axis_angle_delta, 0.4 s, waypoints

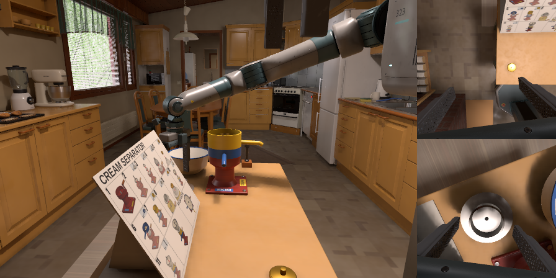R 742 -324 73, 0 0 -100, -60 -80 0, 108. L 554 321 494, 0 0 -100, 0 -100 0, 128. Base. Camera 674 667 449, -6 -97 -24, -100 6 -1

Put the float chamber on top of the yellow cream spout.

right position: 0.1 0.0 -4.5; rotation: 0.67 0.07 0.74 0.3
left position: 0.0 0.0 0.0; rotation: 0.39 -0.90 -0.18 0.1
base: 0.1 0.0 0.0
